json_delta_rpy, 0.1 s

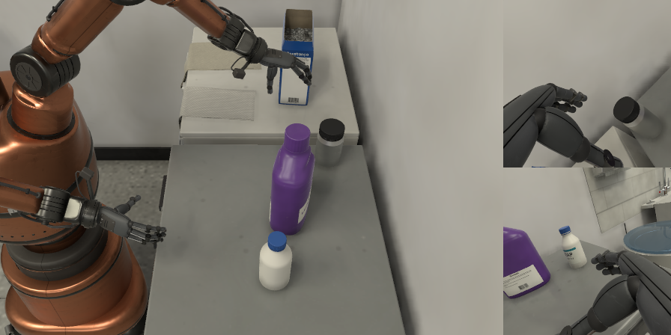R 260 403 128, -54 75 -38, 81 59 0, 81, tips 13 -20 98, 18 99 98, 4 100 99, -10 100 97. L -54 731 253, 0 30 -95, 0 -95 -30, 81, tips 13 11 103, 17 -90 104, 4 -90 105, -11 -90 102. Camera 953 621 1033, -68 1 -73, 1 100 1

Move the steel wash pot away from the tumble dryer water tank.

{"right": {"position": {"x": 0.0, "y": 0.1, "z": 0.0}}}
